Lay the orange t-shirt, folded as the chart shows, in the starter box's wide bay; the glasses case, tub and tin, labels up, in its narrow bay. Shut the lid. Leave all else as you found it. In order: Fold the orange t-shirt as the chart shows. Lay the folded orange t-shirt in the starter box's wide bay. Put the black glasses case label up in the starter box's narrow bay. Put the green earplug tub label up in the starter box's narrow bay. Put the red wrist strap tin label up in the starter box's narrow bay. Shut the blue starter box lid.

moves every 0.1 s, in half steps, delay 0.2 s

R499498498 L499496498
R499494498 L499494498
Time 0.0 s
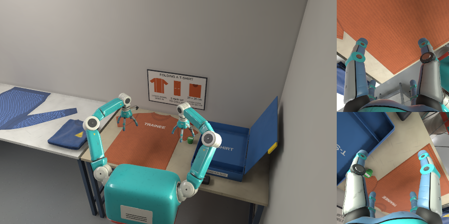C535 R522802613500600499403500523126t500427623i572500623m500572623r428500623e561762553 L423805649500600500597500477126t500573623i573500623m500427623r427500623e375765596

R499488496e511504509 L499488496e495500505
R499478496e516506514 L499478496e490498509
R499470498e514498515 L499470498502500499500e492490508
R499464498502500499500e509488512 L499464498e496482507
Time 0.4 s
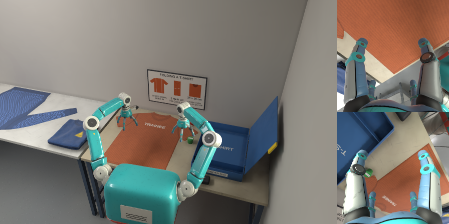C535 R522800613500600499403500523126t500427623i572500623m500572623r428500623e562763554 L423803649500600500597500477126t500573623i573500623m500427623r427500623e374765596

R499458496e507482511 L501456496e498474507
R499452496e503478512 L501452496e502470506
R499446498e499476513 L499446498e504468505
R499448498e498474509 L499448498e503468503
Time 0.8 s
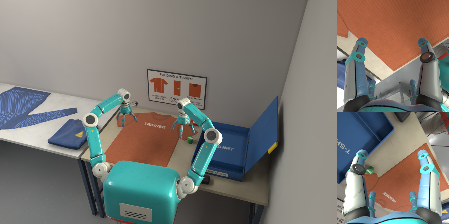C535 R522790613500600500403500523126t500427623i572500623m500572623r428500623e564759558 L423793648500600501597500477126t500573623i573500623m500427623r427500623e373759598

R499454498e498472507 L499454498e502468501
R499458498e497472505 L499458498e502468501
R499462498e499472504 L499460498e501468502
R499460498e499470504 L499460498e501468502
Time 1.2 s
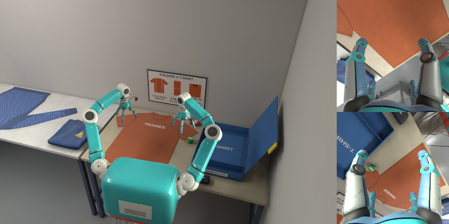C535 R522781613500600500403500523126t500427623i572500623m500572623r428500623e564755559 L422784648501600501597500477126t500573623i573500623m500427623r427500623e374754599

R499456498e497470505 L499456498e502466501
R499458498e497470505 L499458498e502466501
R499460498e499470504 L501460498e502466501
R499458498e497468505 L500458500e502466501
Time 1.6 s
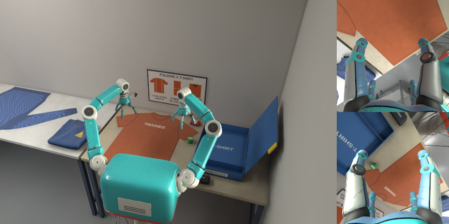C535 R522771613500600500403500522126t500427623i572500623m500572623r428500623e563746560 L422775648501600500597500477126t500573623i573500623m500427623r427500623e375745599

R499456498e497468505 L500456500e502466501
R499460498e499468504 L499458498e501466502
R499458498e499468504 L499458498e501464502
R499454498e497466505 L499454498e502464501
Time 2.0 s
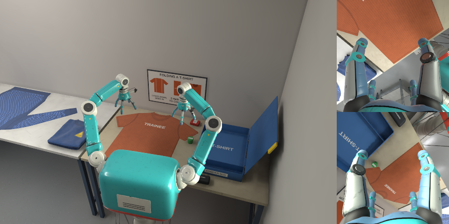C535 R522764613500600500403500522126t500427623i572500623m500572623r428500623e563741561 L423767649501600500597500477126t500573623i573500623m500427623r427500623e375739599

R499456498e497466505 L499456498e502464501
R499458498e497468505 L499458498e502464501
R499458498e497468505 L499460498e501466502
R499458498e497470505 L499458498e501466502
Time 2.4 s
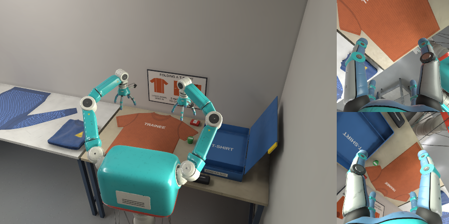C535 R522755613500600500403500522126t500427623i572500623m500572623r428500623e562734561 L422758649501600500597500477126t500573623i573500623m500427623r427500623e375731599

R499460498e499470504 L499460498e501466502
R499460498e499468504 L501460498e501466502
R499458498e497464503 L501456498e503466503
R499458498e496462501 L499456498e503468503
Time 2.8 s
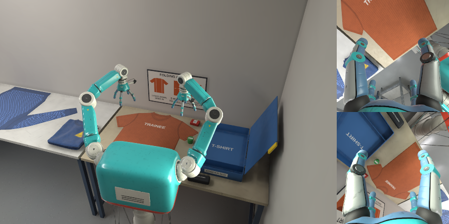C535 R522745613500600500403500522126t500427623i572500623m500572623r428500623e562725562 L423749649501600500597500477126t500573623i573500623m500427623r427500623e376721600

R499460498e498464501 L498462499e501468504
R499462498e500464500 L499462498e501468502
R499460498e498462501 L501460498e501468504
R499460498e498462501 L499460498e501470504
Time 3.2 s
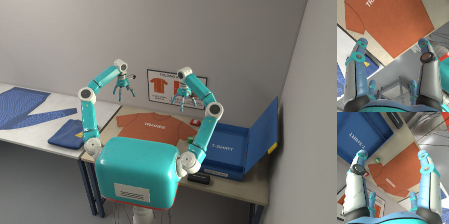C535 R522737613500600500403500523126t500427623i572500623m500572623r428500623e562717562 L423740649501600500597499477126t500573623i573500623m500427623r427500623e376714600

R499460498e498462501 L499460498e501470504
R499466498e500466500 L499464498e500472506
R499472498e504468501 L499472498e496476507
R499480498e504476501 L499482498e496484507
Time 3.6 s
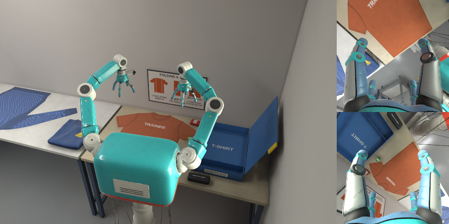C535 R522729613500600500403500522126t500427623i572500623m500572623r428500623e561709562 L423732649501600500597499477126t500573623i573500623m500427623r427500623e376708601

L499488498e497496505
R501496498498500501500
L499496498
hold
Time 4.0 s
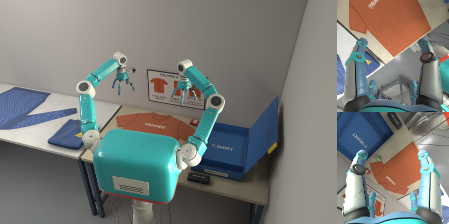C535 R522727613500600499403500522126t500427623i572500623m500572623r428500623e562706562 L423730649501600500597500477126t500573623i573500623m500427623r427500623e376706602

hold
E500497
E503481
E506457
E509441
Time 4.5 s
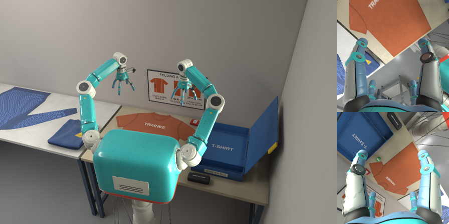C535 R522727613499600499403500522126t500427623i572500623m500572623r428500623e562706562 L423730649501600500597500477126t500573623i573500623m500427623r427500623e376706602

R499496496 E508446
hold
hold
hold
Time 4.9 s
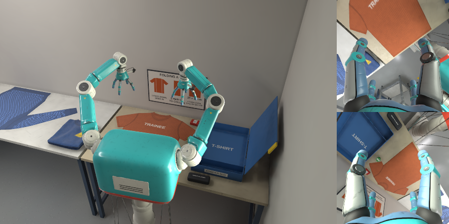C535 R522727613499600499403500522126t500427623i572500623m500572623r428500623e562706562 L423730649501600500597499477126t500573623i573500623m500427623r427500623e376706602

hold
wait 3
B500500499
B500500494
B500500486
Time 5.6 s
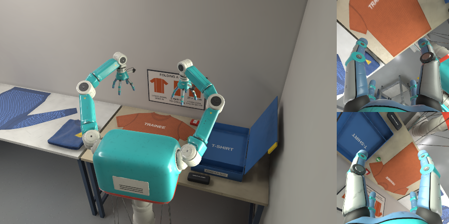C535 R522727613499600499403500522126t500427623i572500623m500572623r428500623e562706562 L423730649501600500597499477126t500573623i573500623m500427623r427500623e376706602

B500500478
L501496496 B500499471
R501496496 L501496496500502500500 B500498464
B500497458
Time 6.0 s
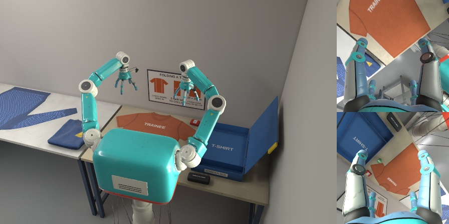C535 R527727609499600499404500528126t500427623i572500623m500572623r428500623e564706556 L430730651501600500596499472126t500573623i573500623m500427623r427500623e380706607

L503498501 B500495453
R500498500500502500500 B500494447
B500492441
R501498497 B500490438
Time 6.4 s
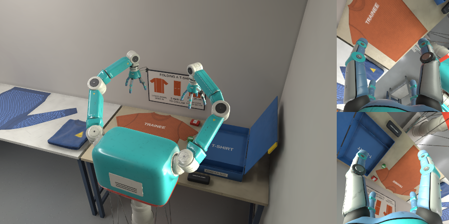C535 R537727601499600499408500540126t500427623i572500623m500572623r428500623e567706546 L446730654501600500591499459126t500573623i573500623m500427623r427500623e389706615

L501498497 B500487434
B501485430
B501483427
R500496497 B502480425
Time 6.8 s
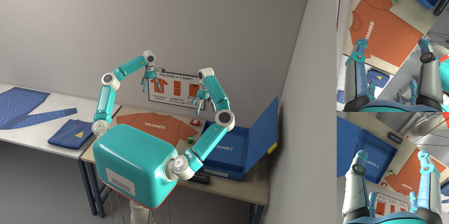C535 R553727581499600499420500560126t500427623i572500623m500572623r428500623e569706519 L476730654501600500580499440126t500573623i573500623m500427623r427500623e414706630

L499496498 B502477421
R500496497 B504474423
R503500500 B505472425
B505469428
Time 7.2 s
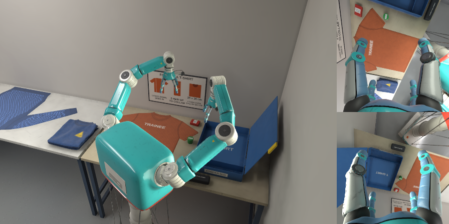C535 R564726556499600500437500578126t500427623i572500623m500572623r428500623e565706492 L508730646501600500562499422126t500573623i573500623m500427623r427500623e443706638

B504467435
B504463439
B504461439
B504458443
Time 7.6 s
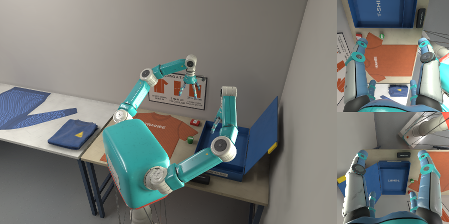C535 R571727534499600500456500590126t500427623i572500623m500572623r428500623e558706473 L536730634500600500543499410126t500573623i573500623m500427623r427500623e467706640

B503455448
B502453455
B502450462
B502447466
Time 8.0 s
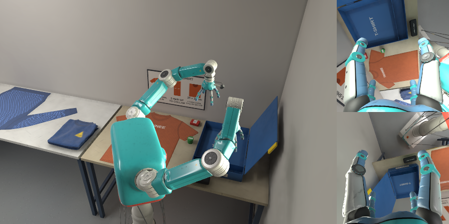C535 R573727507499600500481500598126t500427623i572500623m500572623r428500623e543706450 L565730612500600500519499402126t500573623i573500623m500427623r427500623e503706636

B501446470
L498498500 B500444476
B500442483
B499440489
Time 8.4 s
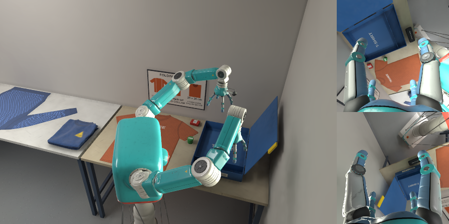C535 R572727491499600500497500600126t500427623i572500623m500572623r428500623e533706439 L580730596500600500503500400126t500573623i573500623m500427623r427500623e522706629

B499439497
B498438496
B497437503
R498498502 L496496502 B495437508
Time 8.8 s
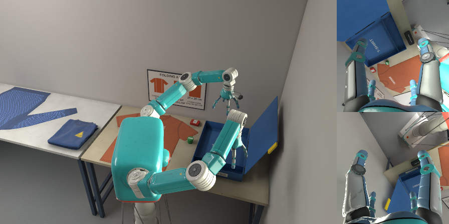C535 R571727484499600500503500600126t500427623i572500623m500572623r428500623e529706435 L585730589500600499497500400126t500573623i573500623m500427623r427500623e530706625

R494496506498498500500 B487438498
B473441479
L492494492 B461442475
B451443475
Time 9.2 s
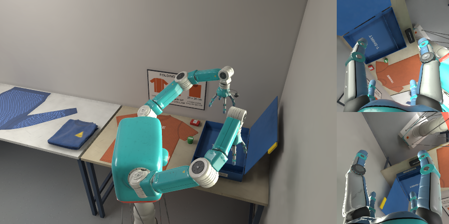C535 R570727491498600499496501600126t500427623i572500623m500572623r428500623e532706439 L579731596500600499503499400126t500573623i573500623m500427623r427500623e522706629

B443444475
B438446475
B436447475
B437448476
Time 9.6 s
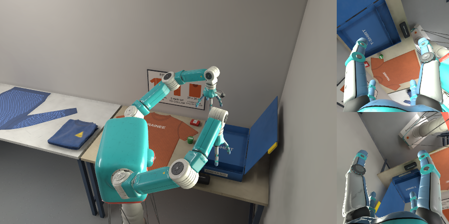C535 R545727490499600500496500600126t500427623i572500623m500572623r428500623e506706438 L553730595500600499503499400126t500573623i573500623m500427623r427500623e496706628

B441449476
B448450476
R502498500 B459450476
B471450476
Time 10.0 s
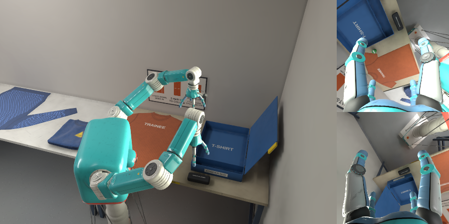C535 R523726489499600500496500600126t500427623i572500623m500572623r428500623e488706437 L532730594501600499503499400126t500573623i573500623m500427623r427500623e478706627

hold
B492450480
B495450497
L498496502 B496450514
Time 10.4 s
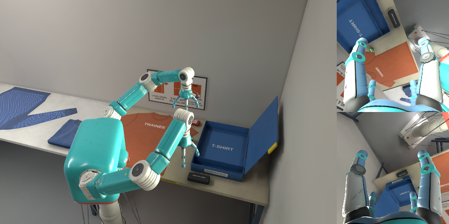C535 R514726485499600500499500600126t500427623i572500623m500572623r428500623e474706435 L526730590500600499499499400126t500573623i573500623m500427623r427500623e470706625

R490494508500500498500 L490494508500498500500 B496450526
B496451537
R500498502 B495453535
L502500498 B495454541
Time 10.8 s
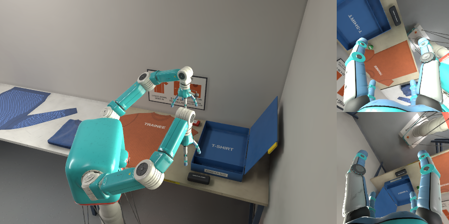C535 R516727494500600500491500600126t500427623i572500623m500572623r428500623e481706440 L519730599500600500509500400126t500573623i573500623m500427623r427500623e461706629

B494456547
R495496503 B494458547
B495462544
B496464551
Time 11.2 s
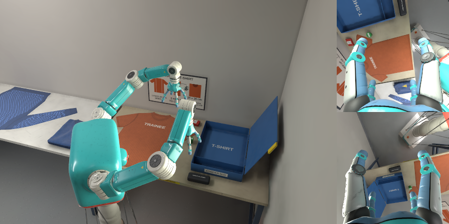C535 R519727511499600500475500597126t500427623i572500623m500572623r428500623e490706450 L505730615500600500524500403126t500573623i573500623m500427623r427500623e445706634

R504500499 L502500499 B497465566
B496468570
R494496504 B496471570
B497475565
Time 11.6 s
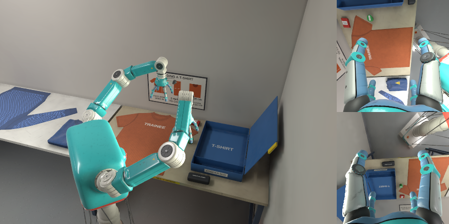C535 R517727535499600499454500589126t500427623i572500623m500572623r428500623e504706471 L480730634500600500546500411126t500573623i573500623m500427623r427500623e414706639

L502496497 B498478571
B499480578
B500482582
R496496502 B500486578
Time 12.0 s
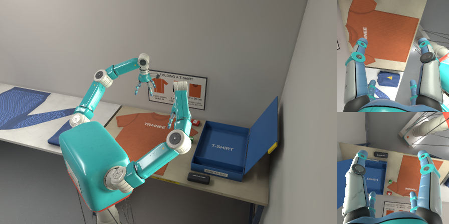C535 R511727557499600500436500577126t500427623i572500623m500572623r428500623e512706493 L452730645500600500564500423126t500573623i573500623m500427623r427500623e387706636

R500496497 B500489575
B501491574
B502494570
B503496568
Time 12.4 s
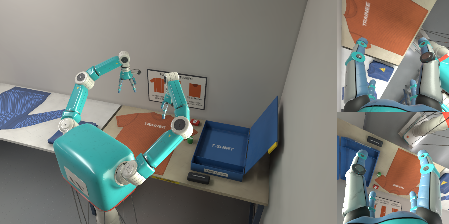C535 R499727579500600499420500560126t500427623i572500623m500572623r428500623e515706516 L422730651500600500580500440126t500573623i573500623m500427623r427500623e361706628

B503498564
B503501558
B503503551
L500498500 B503505543
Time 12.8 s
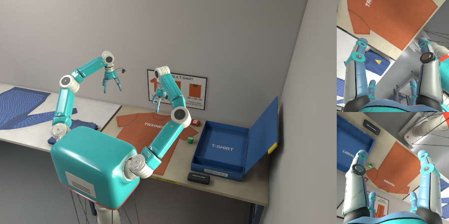C535 R487727595500600499410500544126t500427623i572500623m500572623r428500623e514706537 L398730652500600500590500456126t500573623i573500623m500427623r427500623e342706618

B502506536
B501508528
R500498496 B501509520
L501496496 B501510512
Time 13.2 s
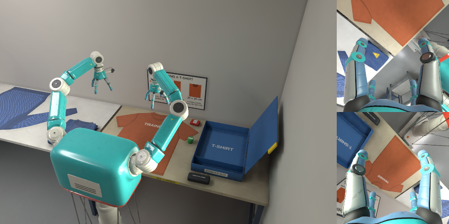C535 R478727605500600499406500534126t500427623i572500623m500572623r428500623e512706550 L384730652500600500594500466126t500573623i573500623m500427623r427500623e332706610

R501496496 L502496495
hold
R501496496
hold
